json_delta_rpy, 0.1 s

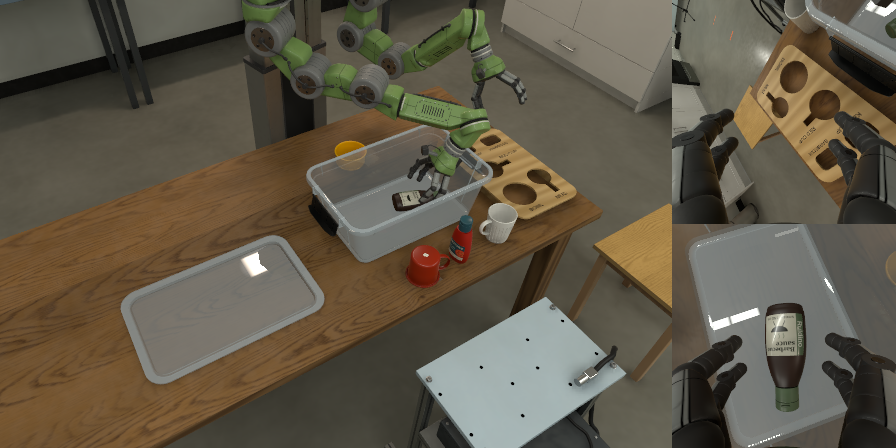R 540 -24 822, -26 -43 -86, -86 51 0, 93, tips 18 -54 146, 18 54 147, -18 54 147, -18 -54 147. L 581 257 1006, 60 2 -80, -73 -39 -56, 112, tips 18 64 147, 18 -64 147, -18 -64 146, -18 64 147. Base. Camera 1259 -1037 1939, -51 47 -72, 68 73 0

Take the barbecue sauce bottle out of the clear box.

{"right": {"position": {"x": -2.4, "y": -2.7, "z": -5.5}, "grip": 0.69, "thumb": {"thumb_x": 0.0, "thumb_y": 4.0, "thumb_z": 0.0}, "index": {"index_x": 0.0, "index_y": -2.5, "index_z": 0.0}, "middle": {"middle_x": 0.0, "middle_y": -2.5, "middle_z": 0.0}, "ring": {"ring_x": 0.0, "ring_y": 2.5, "ring_z": 0.0}}}
